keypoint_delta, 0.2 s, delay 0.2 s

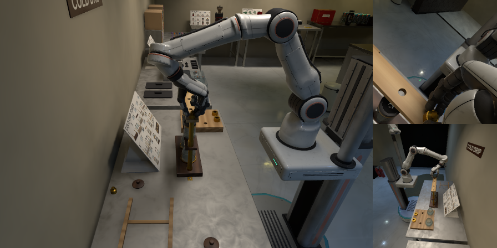R 36 488 882, -1 100 1, 96 1 29, 16, tips 22 49 175, 33 85 178, 9 87 177, -15 61 79, -31 59 72. Base. Camera 840, 2 53 85, 100 -3 0

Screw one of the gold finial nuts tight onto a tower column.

R502500503518500518485499475t501526490i498486495m499485493r500500500l501500500 B500500500
